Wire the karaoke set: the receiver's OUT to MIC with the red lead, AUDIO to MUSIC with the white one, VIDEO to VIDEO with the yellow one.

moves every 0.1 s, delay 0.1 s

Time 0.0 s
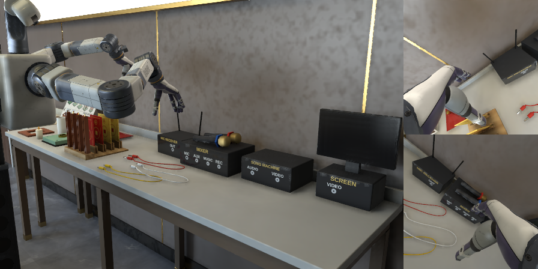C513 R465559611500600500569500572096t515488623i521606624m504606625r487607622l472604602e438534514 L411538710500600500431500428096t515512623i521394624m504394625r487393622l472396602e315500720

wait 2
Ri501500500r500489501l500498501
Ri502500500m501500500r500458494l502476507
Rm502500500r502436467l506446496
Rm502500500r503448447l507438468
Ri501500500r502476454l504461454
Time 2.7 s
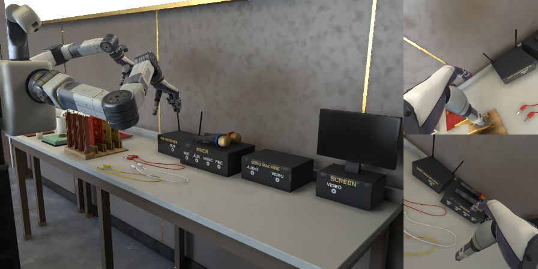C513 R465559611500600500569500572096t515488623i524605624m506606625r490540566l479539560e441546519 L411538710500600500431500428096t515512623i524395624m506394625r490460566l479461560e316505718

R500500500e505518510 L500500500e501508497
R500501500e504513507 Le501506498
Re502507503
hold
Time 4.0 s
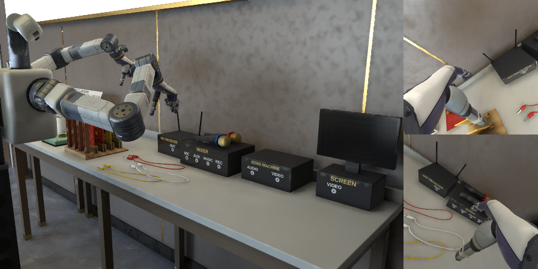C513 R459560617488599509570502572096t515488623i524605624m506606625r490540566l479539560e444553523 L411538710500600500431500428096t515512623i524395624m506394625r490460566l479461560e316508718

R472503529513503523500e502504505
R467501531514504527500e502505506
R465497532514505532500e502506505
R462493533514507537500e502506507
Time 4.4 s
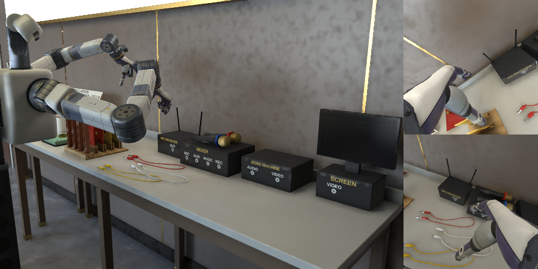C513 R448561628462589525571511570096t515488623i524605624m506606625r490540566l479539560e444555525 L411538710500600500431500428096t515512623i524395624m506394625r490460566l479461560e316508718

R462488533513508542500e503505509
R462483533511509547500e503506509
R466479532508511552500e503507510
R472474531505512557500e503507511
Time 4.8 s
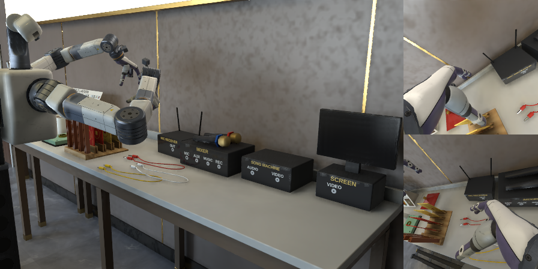C513 R429553644421541546561543566096t515488623i524605624m506606625r490540566l479539560e446558530 L411538710500600500431500428096t515512623i524395624m506394625r490460566l479461560e316508718

R480472529502512561500e502509509
R489472529499512565500e502509510
R499476529495512568500e503507512
R509481530491511570500e503509513
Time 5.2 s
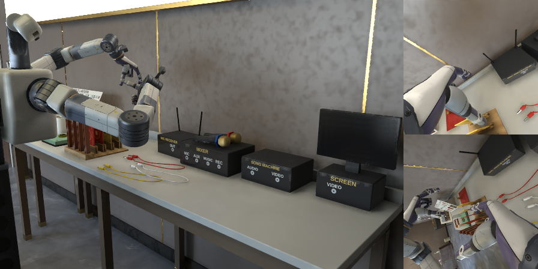C513 R422539657427469561516579559096t515488623i524605624m506606625r490540566l479539560e447561535 L411538710500600500431500428096t515512623i524395624m506394625r490460566l479461560e316508718

R517488530488511572500e503508515
R522496531487510574500e503508516
R526503532486509574500
R528509534486508574500
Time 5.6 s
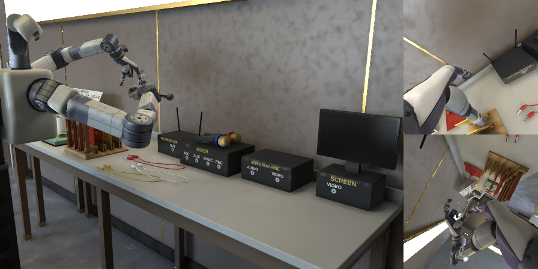C513 R431534670492436576443566549096t515488623i524605624m506606625r490540566l479539560e448564542 L411538710500600500431500428096t515512623i524395624m506394625r490460566l479461560e316508718

R526514536486508574500
R521521536486509573500
R514527533486509570500
R506535531485510569500e503502534
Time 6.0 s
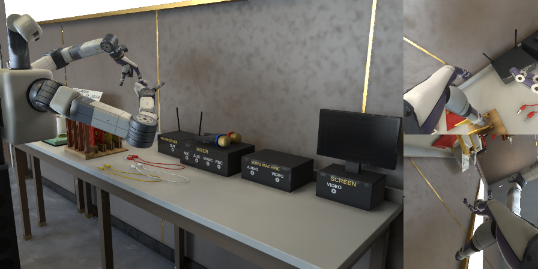C513 R444542685551478583414495552096t515488623i524605624m506606625r490540566l479539560e450566554 L411538710500600500431500428096t515512623i524395624m506394625r490460566l479461560e316508717

R498541528484510565500e503499534
R490544523483512561500e502498533
R483546518482513557500e501497532
R476545512481514552500e501494530
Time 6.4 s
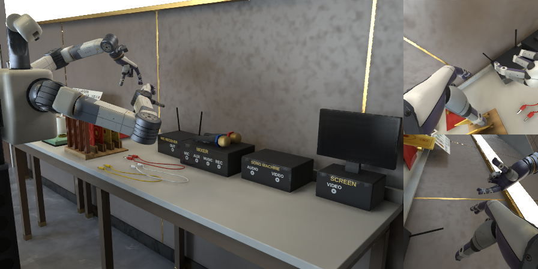C513 R442562695552548571454445570096t515488623i524605624m506606625r490540566l479539560e451566568 L411538710500600500431500428096t515512623i524395624m506394625r490460566l479461560e316508718

R473543506480515545500e501492528
R471539500480516540500e499492528
R472535496480517534500e499492525
R475530493481517528500e498492524
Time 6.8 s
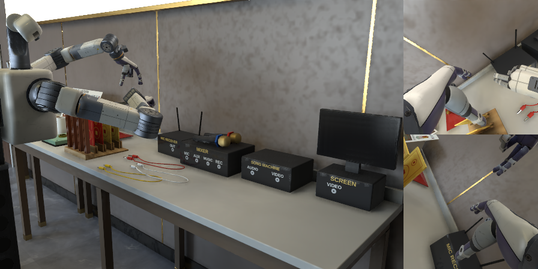C513 R430581696520588543506455589096t515488623i524605624m506606625r490540566l479539560e451563579 L411538710500600500431500428096t515512623i524395624m506394625r490460566l479461560e316508718

R479525492482515521500e498492522
R484521491483514516500e498492519
R488516490485513511500e497493518
R491511491487511507500e498492515
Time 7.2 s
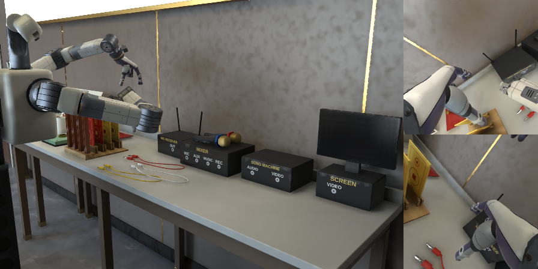C513 R421592692500598518535483592096t515488623i524605624m506606625r490540566l479539560e450560587 L411538710500600500431500428096t515512623i524395624m506394625r490460566l479461560e316508718

R493508492490509504500
R495506493492507503500
R497505495494505502500
R498503497496503501500
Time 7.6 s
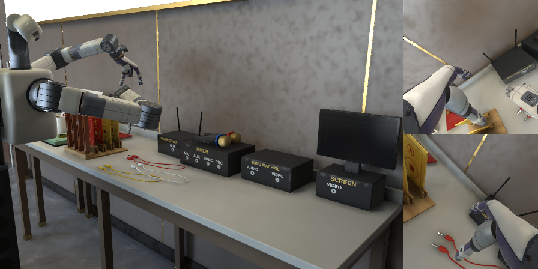C513 R418595688495600505547498588096t515488623i524605624m506606625r490540566l479539560e449559591 L411538710500600500431500428096t515512623i524395624m506394625r490460566l479461560e316508718

hold
R500500499499500500500
hold
hold
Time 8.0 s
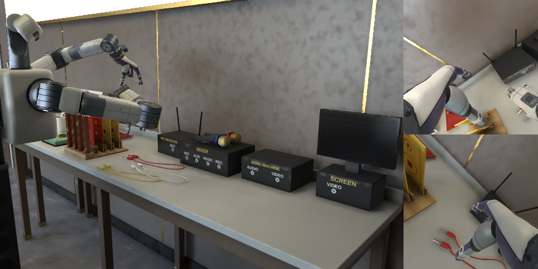C513 R418596687494600502548501588096t515488623i524605624m506606625r490540566l479539560e449559592 L411538710500600500431500428096t515512623i524395624m506394625r490460566l479461560e316508718

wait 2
L500501498498500500500
L500503496496500499500
L500505493493500498500e497501502
L499507489490499498500e495500502
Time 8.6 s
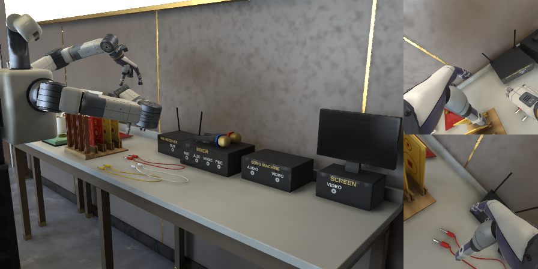C513 R418595687494600502548501588096t515488623i524605624m506606625r490540566l479539560e449559591 L411539708501600496431498428096t515512623i524395624m506394625r490460566l479461560e315509718

L499507485486498498500e494501502
L499507481483498497500e494504503
L499506479480498496500e492504504
L498506476476497496500e490505505
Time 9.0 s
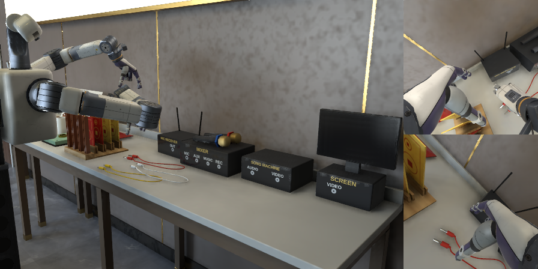C513 R418596687494600502548501588096t515488623i524605624m506606625r490540566l479539560e449559591 L411542701505597476432486428096t515512623i524395624m506394625r490460566l479461560e313510719

L497504473473495497500e490506505
L497500470470494497500e489506505
L497495469467492497500e488505505
L497490470465491498500e486507506
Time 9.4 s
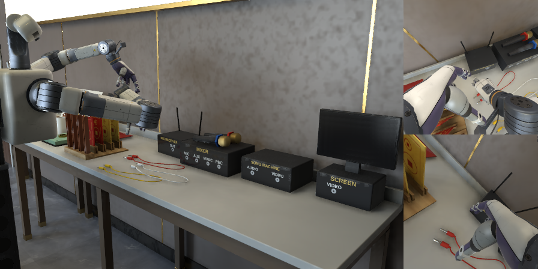C513 R418595687494600502548501588096t515488623i524605624m506606625r490540566l479539560e449559591 L410542688512580441436461434096t515512623i524395624m506394625r490460566l479461560e308512721

L496485471462489499500e486509506
L496479474459487500500e484509506
L497474478456486502500e484508505
L499468484454484504500e483509505
